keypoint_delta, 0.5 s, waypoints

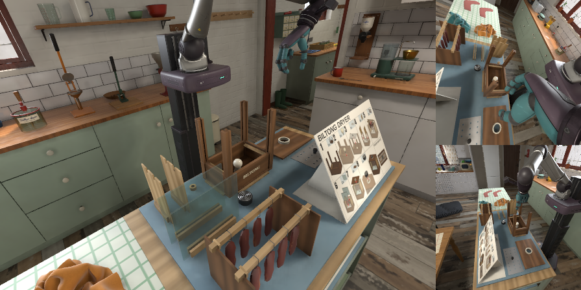R 264 170 803, 12 99 -10, -98 11 -17, 46, tips 15 16 124, 23 77 125, 6 77 125, -10 40 66, -22 39 59. Base. Camera 597, -4 51 86, 100 8 0

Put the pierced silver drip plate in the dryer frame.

R627623530477505555510497475t500500500i500500500m500500500r499500500l500500500 B500500500
